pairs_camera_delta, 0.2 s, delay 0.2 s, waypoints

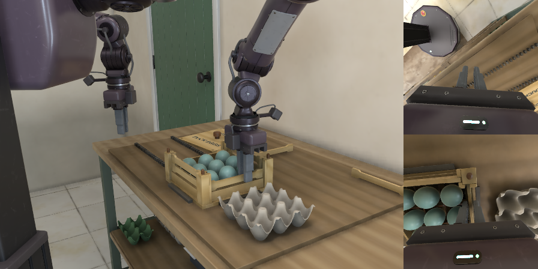R 107 100 916, 4 96 28, 49 22 -84, 12. L -231 -16 1094, 3 96 28, 22 -28 93, 13. Base. Camera 416, -3 -96 -28

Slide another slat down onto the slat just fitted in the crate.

R: position x=+9 y=-39 z=-11 grip=+4 | L: position x=+0 y=+0 z=+0 rotation rx=+0.0 ry=+0.0 rz=+0.1 | base forward=+0 left=+0 turn_left=+0.0
